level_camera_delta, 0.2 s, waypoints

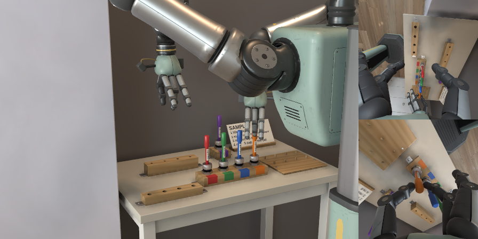R 254 494 1616, 0 100 -9, -18 -9 -98, 16, tips 0 -16 143, 23 77 145, 0 18 146, -23 85 142. L -40 348 1450, 1 100 -5, -41 5 91, 59, tips 0 39 144, 23 -103 129, 0 -38 147, -23 -102 129. Base. Camera 647, 0 27 96, 100 2 0

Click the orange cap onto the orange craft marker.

R501500500500500500517t500487501i500515493m500509500r500510493 L500500500500500500501t500500500i500500500m500499500r500501500 B500500500
